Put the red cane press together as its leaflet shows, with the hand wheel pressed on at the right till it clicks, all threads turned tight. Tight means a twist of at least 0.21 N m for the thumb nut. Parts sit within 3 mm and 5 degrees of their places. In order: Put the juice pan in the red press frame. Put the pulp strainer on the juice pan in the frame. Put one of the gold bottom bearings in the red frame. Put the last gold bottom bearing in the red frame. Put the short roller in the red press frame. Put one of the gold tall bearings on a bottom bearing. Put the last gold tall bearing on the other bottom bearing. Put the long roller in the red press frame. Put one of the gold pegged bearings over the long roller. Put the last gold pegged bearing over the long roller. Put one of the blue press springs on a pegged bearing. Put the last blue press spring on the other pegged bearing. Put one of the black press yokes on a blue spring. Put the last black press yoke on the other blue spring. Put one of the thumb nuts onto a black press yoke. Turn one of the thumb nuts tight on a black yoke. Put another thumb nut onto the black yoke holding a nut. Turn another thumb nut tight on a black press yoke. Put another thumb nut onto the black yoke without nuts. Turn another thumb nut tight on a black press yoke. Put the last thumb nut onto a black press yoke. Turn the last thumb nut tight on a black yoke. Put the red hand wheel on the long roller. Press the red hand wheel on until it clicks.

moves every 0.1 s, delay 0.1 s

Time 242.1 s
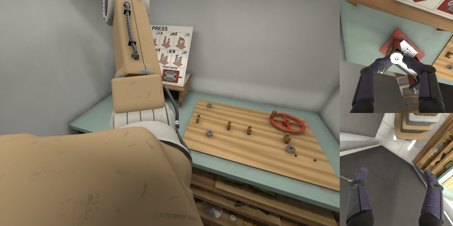C536 R588544188500600500484500599126t500426646i500574647e547478149 L463567417499600500599501485023t500521646i500481646e476501356 E580536

L499499500500544500500t500501500i500499500
L499499499500518500500t500502500i500497500
L500499498500482499500t500504500i500496500
L500498498500456499500
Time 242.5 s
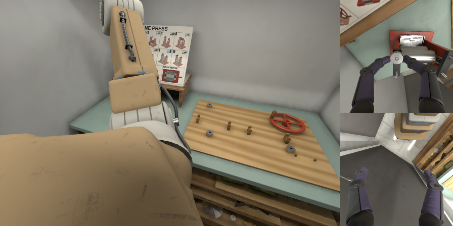C536 R589544188500600500484500599126t500426646i500574647e547478149 L463567417499600501574501433027t500523646i500479646e472506358 E580536

L501498498500445500500i500497500
L501498499500442500500i500497500
L500498499500440500500
L500498499500441500500t500501500
